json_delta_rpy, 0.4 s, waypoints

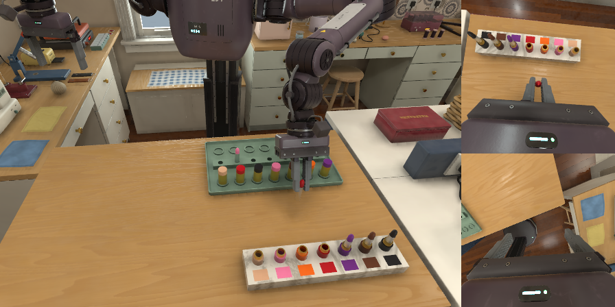R 445 -322 1184, 0 0 -100, 0 -100 0, 110. L 611 331 1016, 45 14 -88, 29 -96 0, 12. Base. Camera 1072 242 1500, -74 -13 -66, -18 98 1

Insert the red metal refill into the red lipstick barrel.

{"right": {"position": {"x": 0.1, "y": -0.2, "z": -0.2}}, "left": {"position": {"x": 100.0, "y": 65.4, "z": -9.6}, "rotation": {"roll": 0.1, "pitch": -0.3, "yaw": 0.0}, "grip": 0.00}}
